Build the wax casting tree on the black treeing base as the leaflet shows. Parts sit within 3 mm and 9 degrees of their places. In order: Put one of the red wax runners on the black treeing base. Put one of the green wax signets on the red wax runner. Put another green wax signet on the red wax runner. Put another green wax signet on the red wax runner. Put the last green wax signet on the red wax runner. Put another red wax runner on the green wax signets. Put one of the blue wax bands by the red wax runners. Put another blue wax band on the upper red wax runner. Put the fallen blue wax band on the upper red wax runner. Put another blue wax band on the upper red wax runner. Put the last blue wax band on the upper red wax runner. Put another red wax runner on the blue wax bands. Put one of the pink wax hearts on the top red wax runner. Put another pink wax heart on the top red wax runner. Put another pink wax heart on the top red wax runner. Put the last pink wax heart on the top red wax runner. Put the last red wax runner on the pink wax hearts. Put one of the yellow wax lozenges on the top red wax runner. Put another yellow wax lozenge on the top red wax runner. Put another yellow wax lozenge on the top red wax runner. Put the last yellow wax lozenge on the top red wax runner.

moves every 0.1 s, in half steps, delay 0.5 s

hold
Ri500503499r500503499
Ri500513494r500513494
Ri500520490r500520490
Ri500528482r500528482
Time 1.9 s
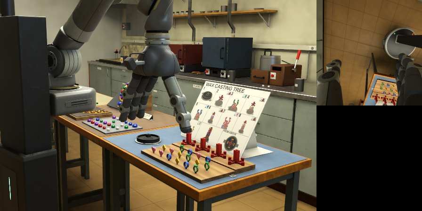C510 R500550471500600500428500569152t500408676i530590678m500590678r470590678e465451559

Ri500522485r500522485
Ri500515489r500515489
Ri500507494r500507494
hold
Rt500501500m500499500
R500500500500472500500t500509500m500491500
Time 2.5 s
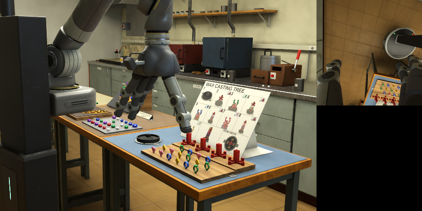C510 R500550471500600500428500569152t500407676i530620661m500590678r470620661e465451559

R500500500500428500500t500512500m500488500
R500500500500400500500t500511500m500489500
R500498500500394500500t500509499m500490499
R499498502500394500500t500508499m500489499
R499500502500394500500t500507500m500489500
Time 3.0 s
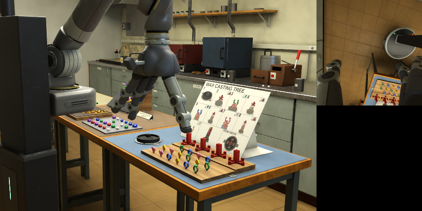C510 R500550471500600500422500563152t500410676i530621661m500587679r470621661e465451559

R500500500500394500500t500506500m500488500e471492482
R500500500500394500500t500507500m500488500
R498498499500394500500t500508500m500488500
R500500500500394500500t500508500m500488500
R500500500502394501500t500509500m500488500
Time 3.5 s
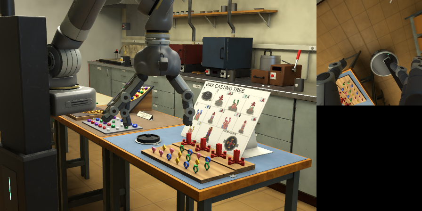C510 R500550471500600500408500460118t500426676i530621661m500567678r470621661e458448555

R500500500502394501500t500509500m500488500
R500500500501394498500t500509500m500488500e474496483
R499498502501394498500t500510500m500488500
R497498501500422500500t500510500m500488500
R500500500500466500500t500510500m500488500
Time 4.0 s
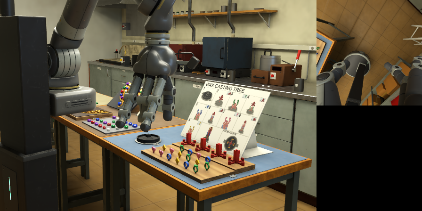C510 R500550471500600500477500403093t500435676i530621661m500551678r470621661e452447551

Rt500511500m500488500
Rt500511500m500495500
Rt500512500m500495500
Rt500512500m500497500
Rt500513499
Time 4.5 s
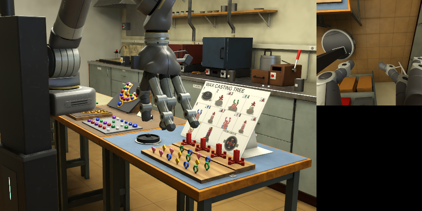C510 R500549471500600500551500414062t500448676i530621661m500533678r470621661e447446548

Rt500513499
Rt500504499i500503497m500493498r500503497
Rt500501500i500504496m500499500r500504496 B494500500
Rt500502499m500497499r500504496 B480500500
Rt500511497i500502498m500487495r500502498 B466500500
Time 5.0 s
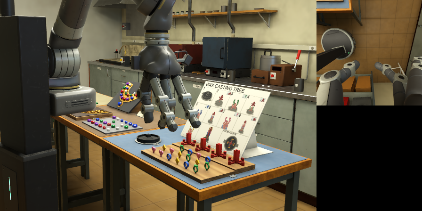C510 R500550471500600500551500414036t500466676i530621661m500525678r470621661e447446548

Rt500504500i500505496m500502500r500505496 B461500500
Rt500504499i500504497m500496499r500504497 B467500500
Rt500499501i500505496m500509503r500505496 B482500500
Rt500499501i500504497r500504497
hold
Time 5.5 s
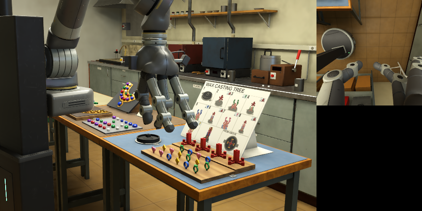C510 R493550464500600500551500414019t500474674i530619662m500516675r470619662e442446542

hold
hold
hold
hold
hold
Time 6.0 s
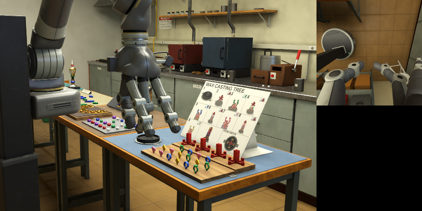C510 R489550459500600500551500414026t500474675i530624658m500523678r470624658e435446535

hold
hold
R503500503500498500500
R510502508500494500500
R516502513500490500500
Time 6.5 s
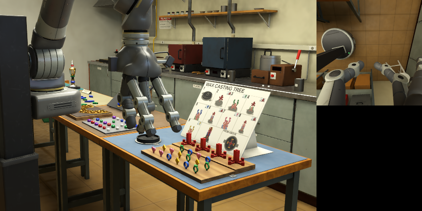C510 R488550459500600500551500414027t500473676i530625657m500524678r470625657e435446535

R524504520500484500500
R532506528500478500500e515500512
R538506534500474500500e519500516
R545508544500470500500e520500519
R549510550500464500500e520500519
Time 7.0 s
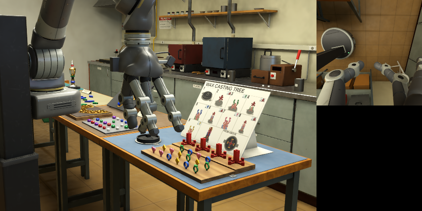C510 R491550461500600500556500417027t500473676i530625657m500524678r470625657e436446536

R553510556500460500500e522500521
R558512564500456500500e525500525
R562512572500452500500e526500527
R563512579500448500500e526500532
R563514585500446500500e527502534
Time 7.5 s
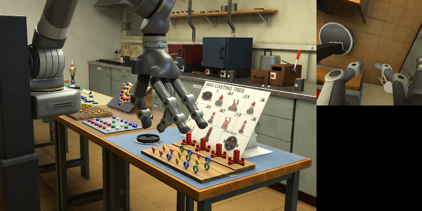C510 R501552471500600500575500434027t500473676i530625657m500524678r470625657e441446540

R560516593500444500500e526500538
R560514599500440500500e525500540
R557514605501438498500e523500544
R554516612501436498500e523500546
R550516617500436500500e522500547
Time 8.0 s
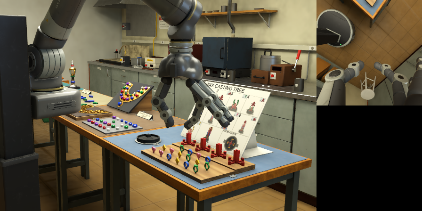C510 R518556491500600500597500476027t500473676i530625657m500524678r470625657e448447548

R543516618500436500500e519500549
R538518621500434500500e517500550
R534516621500434500500e515500549
R527516623500434500500e512500550
R518516621502436501500e508500550
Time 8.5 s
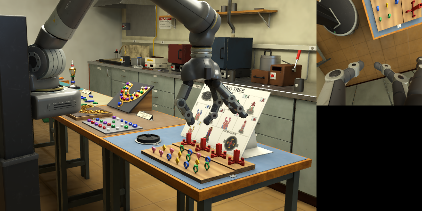C510 R535560524500600500591500541027t500473676i530625657m500524678r470625657e455447560

R513514619503438499500e506500550
R508514615501438498500e502500550
R502514613500440500500e500500548
R498514609500444500500e501502546
R495512604500446500500e497500544
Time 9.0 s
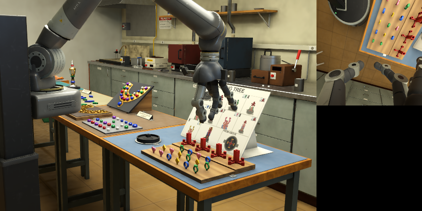C510 R542565558499600500549500587027t500473676i530625657m500524678r470625657e459447574

R490512595500448500500e497500540
R487512587502452501500e496500537
R485510580502458501500e495500535
R486508572500462500500e494500532
R486508563501464498500e493500527
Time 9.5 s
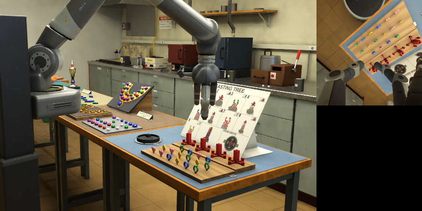C510 R543569585500600499501501600027t500473676i530625657m500524678r470625657e459447588

R487508555501468498500e493500523
R486506546500474500500e494500519
R490504537502480501500e496500516
R491504529502486501500
R493502519500490500500
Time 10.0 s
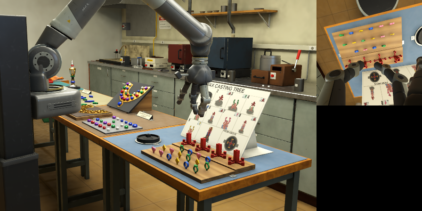C510 R539572607500600500461500592027t500473676i530625657m500524678r470625657e457447597

R496500509500494500500
hold
hold
hold
hold
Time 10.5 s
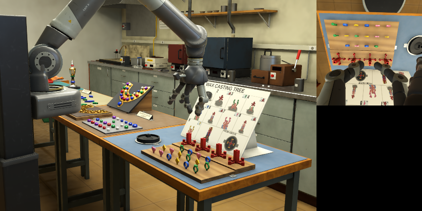C510 R536573616500600500445500583027t500473676i530625657m500524678r470625657e456447601

R505510504
R512522509
R520538514
R525552519
R532564523
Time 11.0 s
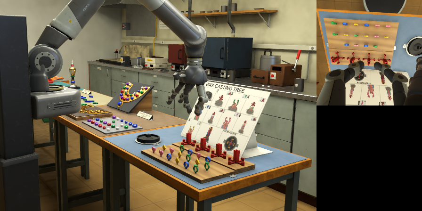C510 R536573616500600500444500583027t500473676i530625657m500524678r470625657e456447601

R537572526
R534570522
R526560517
R515542510
R507526505
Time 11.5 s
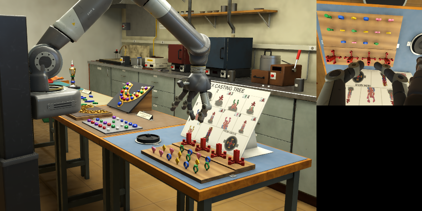C510 R542584621500600500444500583027t500473676i530625657m500524678r470625657e465456604

R501512503
hold
hold
hold
R500512500
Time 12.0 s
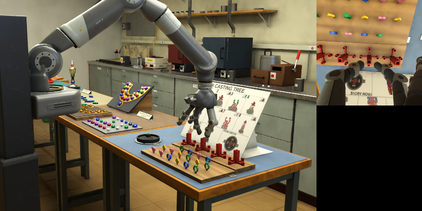C510 R548599625499600500444500583027t500473676i530625657m500524678r470625657e474467608

R502524501
R502530501
R500528500
R498520499
R500510500
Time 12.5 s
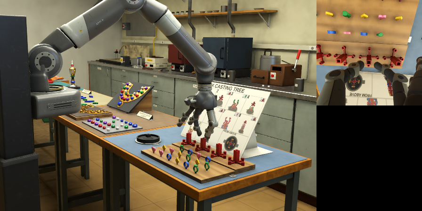C510 R548600625500600500444500583027t500473676i530625657m500524678r470625657e474467608

R500504500
hold
hold
Rt500504500m500497500
Rt500511500m500489500
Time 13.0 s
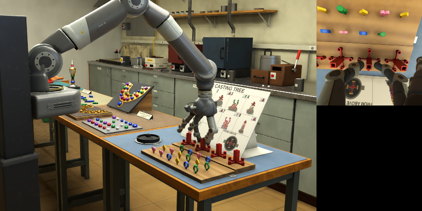C510 R548606625500600500444500583027t500473676i530625657m500524678r470625657e476471608

Rt500502499i500498502m500496499r500498502
Rt500502500i500501500m500498500r500501500
Rm500499500
Rt500504500i500498502m500494499r500498502
Rt500505499i500494505r500494505
Rt500501500i500500499m500500501r500500499
Rt500501499i500501499m500497499r500501499
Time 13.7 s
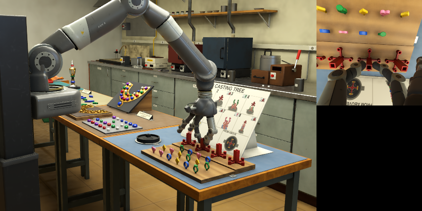C510 R548606625500600500444500583016t500479675i530624657m500518678r470624657e477471608

Rt500502499i500496503m500495498r500496503
R500498500t500503499i500493506m500493498r500493506
R500486500m500494498e493492508
R497470501i500492506r500492506e484482507
R488448508t500504499i500493505m500495498r500493505
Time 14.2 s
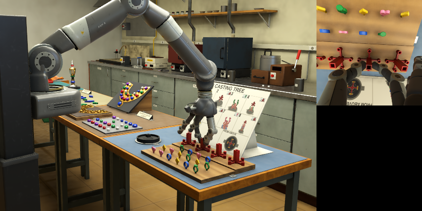C510 R548606625500600500444500583014t500480676i530622659m500517678r470622659e477471608

R475434520i500494504r500494504
R451440541i500495503r500495503
R427460559
R415480567i500496502r500496502
R414494569
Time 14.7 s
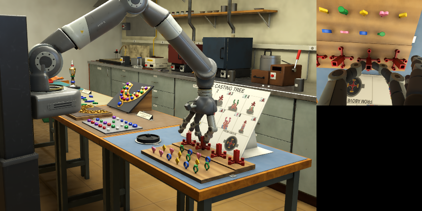C510 R548602625500600500444500583013t500480675i530614666m500515678r470614666e473467609

R415502567
R414506569
R414508569
R414508569
R414508569e457490539
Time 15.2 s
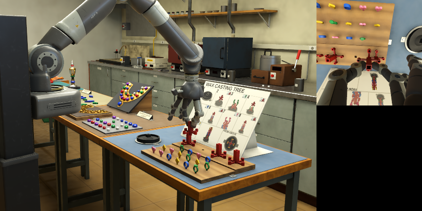C510 R530590639501600500444500583012t500480675i530607670m500515678r470607670e460455615

R417510568
R424512562
R434516551
R458518535
R478520517
